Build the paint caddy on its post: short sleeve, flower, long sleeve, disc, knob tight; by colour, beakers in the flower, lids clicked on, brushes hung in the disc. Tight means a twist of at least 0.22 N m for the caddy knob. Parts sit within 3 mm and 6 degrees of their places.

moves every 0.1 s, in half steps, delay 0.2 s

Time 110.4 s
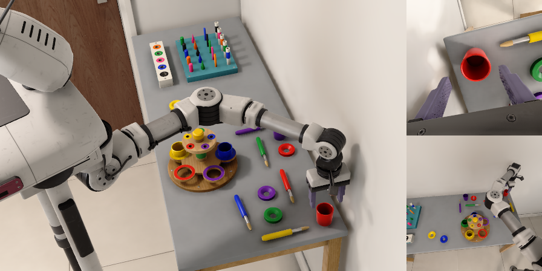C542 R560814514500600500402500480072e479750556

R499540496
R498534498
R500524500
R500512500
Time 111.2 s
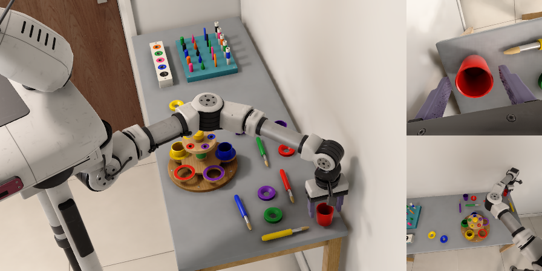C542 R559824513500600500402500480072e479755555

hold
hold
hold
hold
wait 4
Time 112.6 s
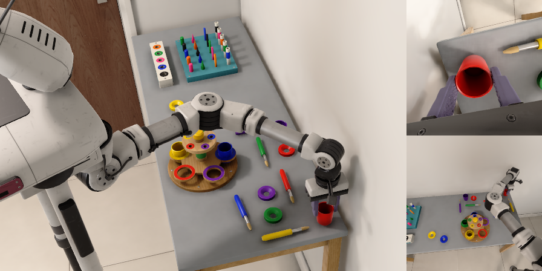C542 R559823513500600500402500480049e479754555

R416426508500524500500
R389442516500528500500e427472574
R374458531500530502500e412486580
R373470542500532502500e400490579
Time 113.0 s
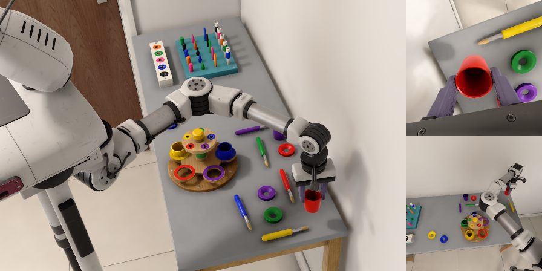C542 R547807514501600500400501493049e473746563

R375476555500534502500
R376484561500536502500
R379480568500536502500
R379482568500536502500
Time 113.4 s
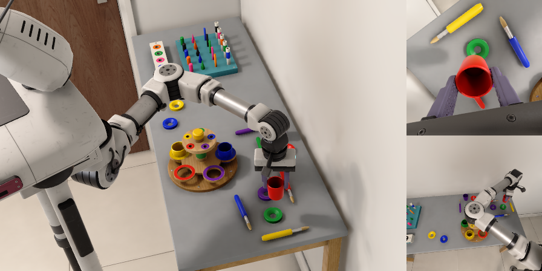C542 R521801524501600500401501516049e453743579

R379480568500536502500
R378480563500536502500
R376490559500536500500
R375504555500536500500e346518504
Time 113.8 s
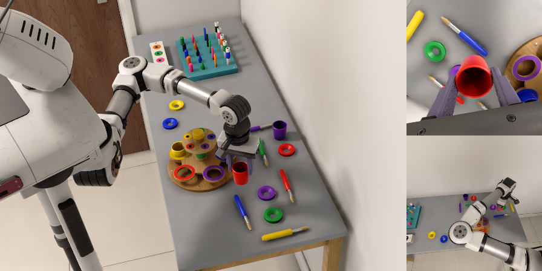C542 R497797538500600500408500540049e426741590

R377524553500534502500e346532492
R381540554500532502500
R387550553500530500500
R398552552502526500500
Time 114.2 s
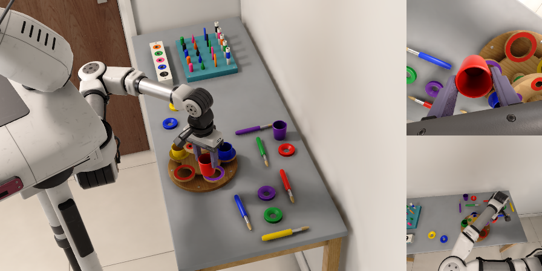C542 R472799549500600500421500561049e395744591

R421544545502520502500
R450536541502514502500
R487526536
R512516532500502500500
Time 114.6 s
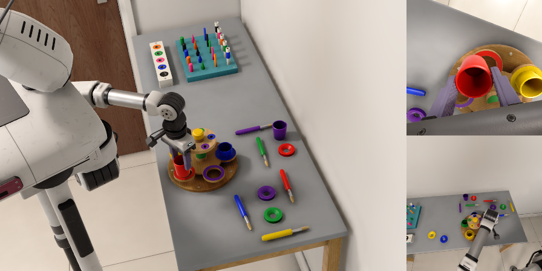C542 R453809559500600500432500574049e366750583

R518506519
hold
hold
hold
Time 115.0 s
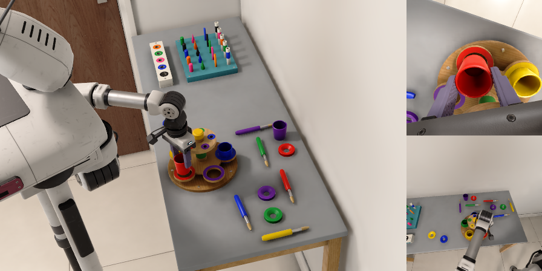C542 R454812564499600500434500575049e365752582

R502512502
R501524504
R502534502500500502500
R500536500e502524500
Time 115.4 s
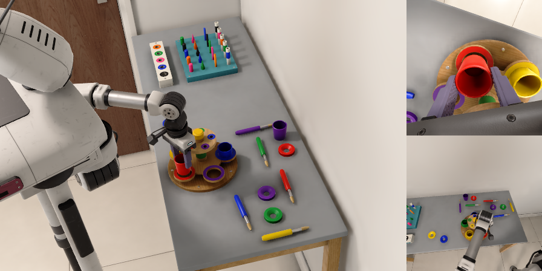C542 R454812565500600500434500575049e365752582

R500534500
R500526500500500500512
R500514500
hold
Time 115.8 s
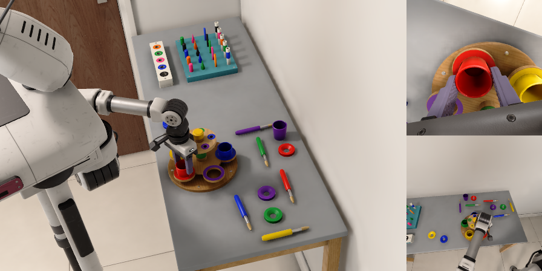C542 R454820565499600500434499575049e365756582

hold
hold
hold
R500480500
R500458500
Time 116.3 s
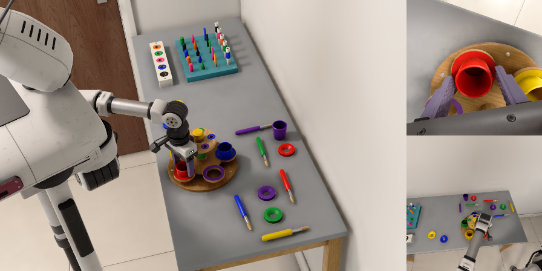C542 R454821565499600500434499575061e366757582

R500432502
R503414507
R517396521
R533392537500498500511e530450514
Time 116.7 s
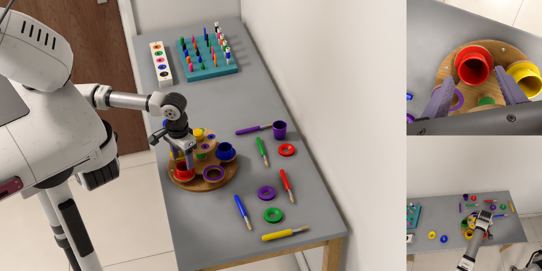C542 R454811565499600500434499575061e365753582

R556408559500494500500
R576434574500488500500
R596464576500482500500
R609488570500480500500
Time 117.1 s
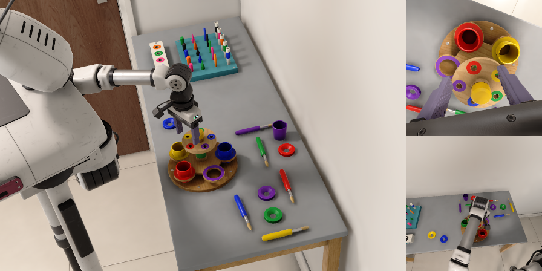C542 R463791574499600500432499573072e371742585

R618508563502478498500
R621520558507476497500
R622532554511474493500
R622540554514474490500
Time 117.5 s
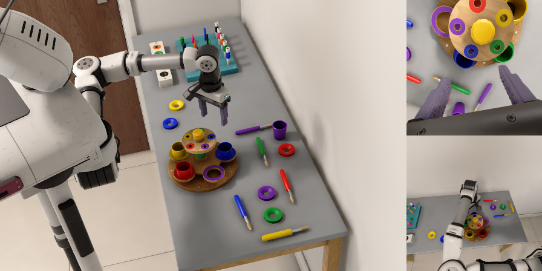C542 R482788586499600500423499564072e392739590

R619548555518474488500
R617552557520474489500
R615552555520476489500
R614552553518478490500
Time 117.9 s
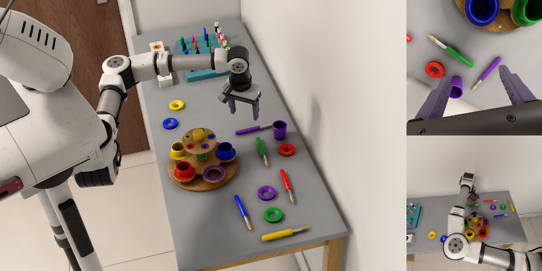C542 R509797598504599510412499547072e413741591

R600550547515482492500
R581548538513486494500
R549546523510492497500
R521542509
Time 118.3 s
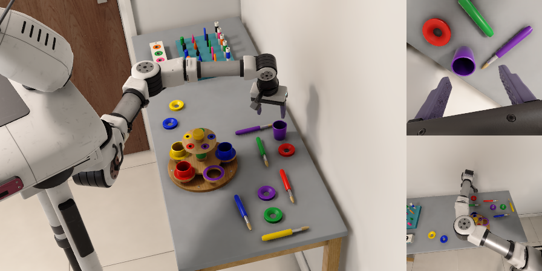C542 R531806608508597521406500534072e434745588

R503528505
hold
R498504502500500498500
R500502500
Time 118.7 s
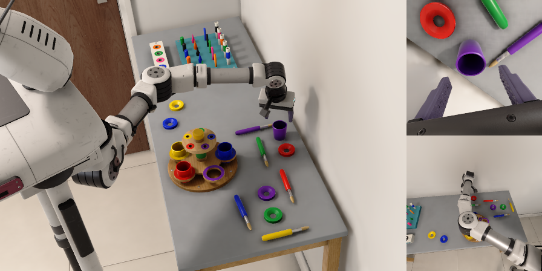C542 R536813610508597525405500532072e441748585

hold
R500502498
R502512498e504512499
R505526497e508520497
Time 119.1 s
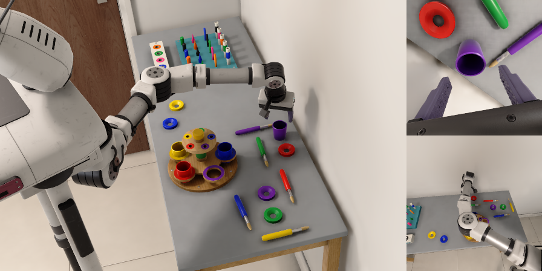C542 R536813610508597525405500531072e441749585

R505538497e507524497
R502542498
R502534500
R502524500
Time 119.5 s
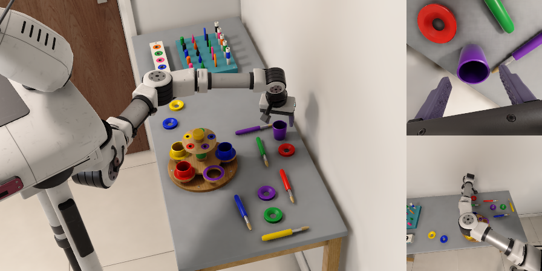C542 R536819609508597525405500531072e442752585

R500512498
R500506498
hold
R500500500500500500468
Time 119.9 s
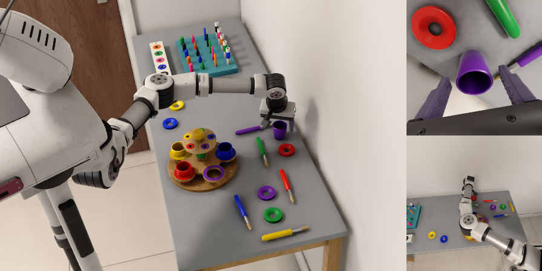C542 R537823609508597525405500532072e442755584

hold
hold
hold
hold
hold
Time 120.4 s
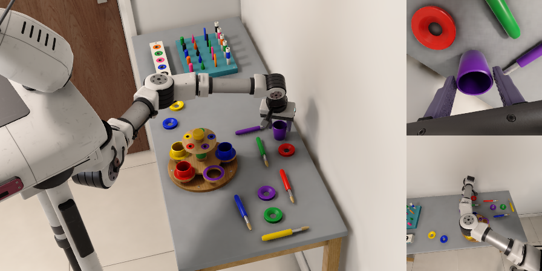C542 R537823609508597525405500531049e442755584

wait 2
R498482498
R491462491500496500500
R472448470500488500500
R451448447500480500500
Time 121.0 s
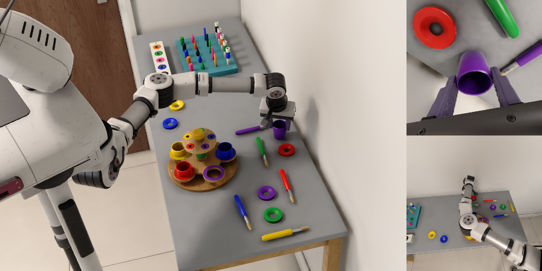C542 R536821609508597525405500531049e442754584

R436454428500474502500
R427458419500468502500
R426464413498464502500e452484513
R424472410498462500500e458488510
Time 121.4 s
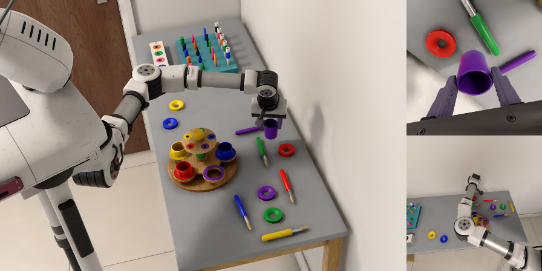C542 R526811598505596526401500517049e434748588

R427484405498462500500e467490507
R427492403498462502500e477498505
R422496408498462502500
R413504417500462502500
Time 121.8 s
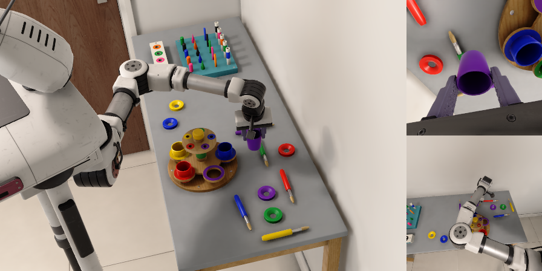C542 R511806579499596526400501491049e425744590

R404512426500464502500
R402516436498468502500e457482504
R410518453498474502500e453472503
R423516475498480500500e451486501
